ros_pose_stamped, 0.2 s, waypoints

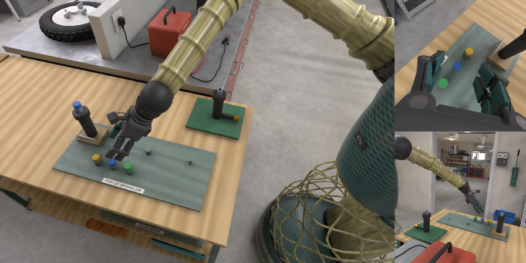R 927 72 128, 60 20 -77, 26 -96 -5, 67. Camera 631 469 734, 7 -63 -78, -99 -13 2
pose: {position: {x: 0.9273, y: 0.0720, z: 0.1283}, orientation: {x: -0.934, y: -0.117, z: -0.330, w: 0.068}}
gripper: {position: 0.0666}

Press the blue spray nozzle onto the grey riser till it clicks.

pose: {position: {x: 0.9399, y: 0.0788, z: 0.1130}, orientation: {x: -0.923, y: -0.153, z: -0.347, w: 0.059}}
